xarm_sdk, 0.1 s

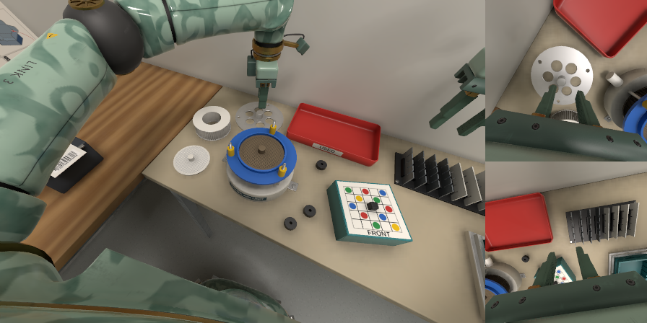R 561 -284 166, 0 1 -100, -9 -100 -2, 37. L 642 99 83, 2 0 -100, -96 -28 -2, 37. Base. Head 17 56. Camera 205 21 408, 54 17 -83, 30 -95 0
right.set_servo_cartesian([560.8, -283.9, 166.5, -179.1, -0.1, -5.0])
right.set_gripper_position(287)
left.set_servo_cartesian([641.7, 98.6, 83.0, -179.1, -0.1, -74.0])
left.set_gripper_position(284)
base.move(0.0, 0.0, 0.0)
head.move(17.3, 55.7)

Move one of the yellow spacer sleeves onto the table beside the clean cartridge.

right.set_servo_cartesian([560.7, -283.9, 166.5, -179.2, -0.1, -5.0])
left.set_servo_cartesian([611.8, 85.8, 123.3, -179.6, -0.1, -81.5])
left.set_gripper_position(230)
base.move(0.0, 0.1, 0.0)
